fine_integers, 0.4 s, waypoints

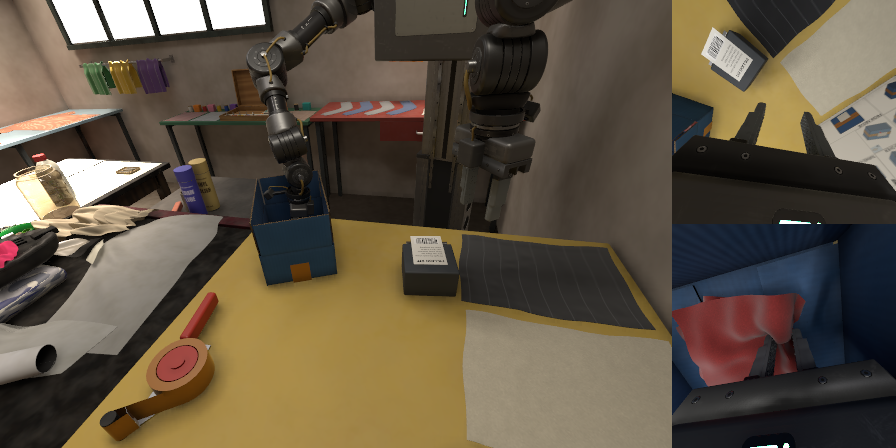R 505 -230 823, 9 -9 -99, -72 -70 0, 24. L 558 271 1092, 0 1 -100, 57 82 1, 50. Base. Camera 1050 363 1366, -65 -53 -54, -59 80 -8
50481,-23037,82262,28482,-12016,1735,2395,55826,27069,109175,9373,29972,118,5001,0,0,0

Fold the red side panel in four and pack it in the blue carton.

50374,-23121,81962,28474,-12042,1766,831,55882,27020,109154,9364,29959,105,5000,-1,0,2
